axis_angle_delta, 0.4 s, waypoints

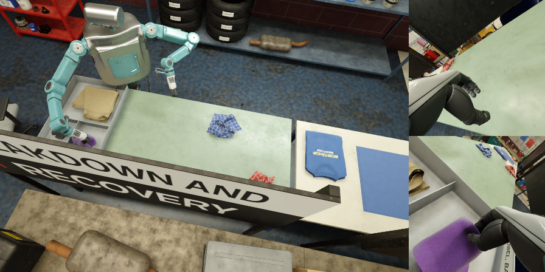R 505 -435 88, -11 -16 -98, 56 80 -19, 1, tips 23 42 123, 22 60 126, 5 55 124. L 393 251 145, 0 0 -100, -100 1 0, 46, tips 15 -16 124, 21 -77 125, 4 -77 125. Base. Camera 1477 -52 1585, -40 23 -89, 41 91 5

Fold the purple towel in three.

right position: 2.3 3.4 -4.3; rotation: -0.82 0.57 -0.02 2.4; gripper: 0.0; thumb: -0.3 2.9 -1.5; index: -0.3 -2.6 -1.2; middle: 0.0 -1.0 -0.5
left position: -0.1 0.0 0.0; gripper: 4.7; thumb: 0.1 0.0 0.0; index: 0.0 0.0 0.0; middle: 0.0 0.1 0.0
base: 0.0 0.0 0.0
